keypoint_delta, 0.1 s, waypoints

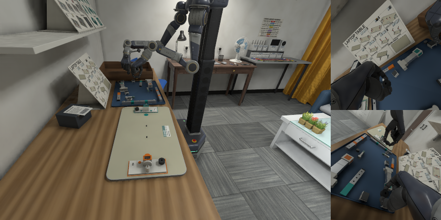R -297 397 1289, 0 100 0, 5 0 -100, 9, tips 15 30 124, 15 64 125, 7 45 63, -10 43 56, -22 42 51. L -189 355 1070, 0 100 0, 96 0 29, 9, tips 15 -31 124, 15 -64 125, 7 -45 63, -10 -42 56, -22 -42 51. Base. Camera 1298, 3 51 86, 100 -5 0

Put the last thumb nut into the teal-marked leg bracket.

R500500502500500491500500509t502517495i502483494m500500500r500500500l500500500 L500500502492500497508500503t502484495i502516495m500500500r500501500l500500500 B498517497
